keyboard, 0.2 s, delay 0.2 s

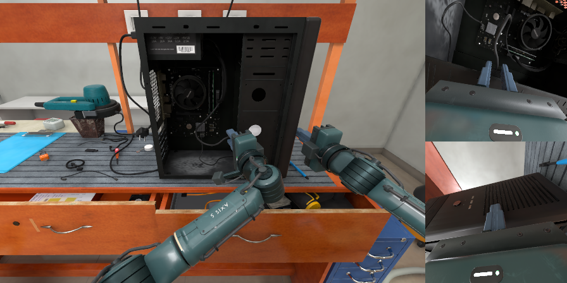R 253 254 524, -24 0 97, 0 100 1, 0. L 55 266 513, -27 -1 96, -13 -99 -5, 22. Base. Head 0 29. Camera 1360, 0 48 88, 100 0 0

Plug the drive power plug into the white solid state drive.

R> a1 z4 L> r2 w3 e4 j3 x21
